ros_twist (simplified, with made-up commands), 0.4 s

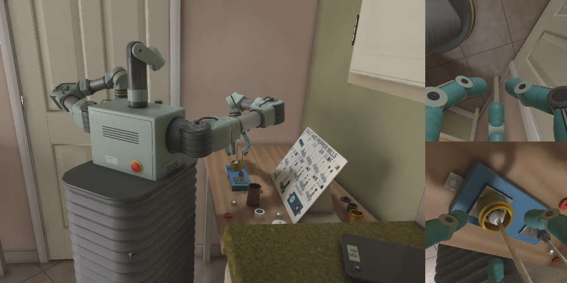R 483 -183 105, -27 -19 -94, -76 -56 33, 67, tips 0 -42 147, 36 20 146, -36 21 146. L 300 327 186, 0 0 -100, 1 100 0, 23, tips 0 20 147, 17 -10 147, -17 -10 147. Base. Camera -746 -647 605, 85 41 -33, 44 -89 4

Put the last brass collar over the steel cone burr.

right_twist: {linear: {x: -0.002, y: -0.002, z: 0.184}, angular: {x: 0.00, y: 0.00, z: -0.02}}
right_gripper: {position: 0.067}
right_thumb: {thumb_x: 0.000, thumb_y: 0.000, thumb_z: 0.000}
right_index: {index_x: 0.000, index_y: 0.000, index_z: 0.000}
right_middle: {middle_x: 0.000, middle_y: 0.000, middle_z: 0.000}
left_twist: {linear: {x: 0.000, y: 0.000, z: 0.000}, angular: {x: 0.00, y: 0.00, z: 0.00}}
left_gripper: {position: 0.024}
left_thumb: {thumb_x: 0.000, thumb_y: 0.000, thumb_z: 0.000}
left_index: {index_x: 0.000, index_y: 0.000, index_z: 0.000}
left_middle: {middle_x: 0.000, middle_y: 0.000, middle_z: 0.000}
cmd_vel: {linear: {x: 0.000, y: 0.000}, angular: {z: 0.000}}
